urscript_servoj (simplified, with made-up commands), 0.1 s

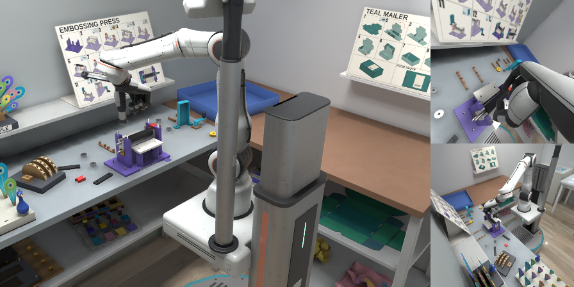R joints -20 -4 114 -64 83 73, 527 30 177, -1 -1 -100, 45 -89 1, 16, tips 24 40 154, 25 92 156, 9 62 105, -14 57 94, -30 56 84. Torso joints 401. Base. Camera -752 971 889, 60 -66 -46, -73 -68 2
servoj([-0.3489, -0.0614, 1.9941, -1.1166, 1.4528, 1.2814])
rq_move(226)
set_thumb([0.024, 0.040, 0.154])
set_index([0.025, 0.092, 0.156])
set_middle([0.009, 0.062, 0.105])
set_ring([-0.014, 0.057, 0.094])
set_little([-0.030, 0.056, 0.084])
set_torso([0.401])
set_base([0.000, 0.000, 0.0000])

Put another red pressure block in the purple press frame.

servoj([-0.4315, -0.0806, 2.0037, -1.0721, 1.3421, 1.2063])
set_thumb([0.024, 0.041, 0.154])
set_index([0.024, 0.092, 0.157])
set_base([0.000, 0.000, -0.0001])
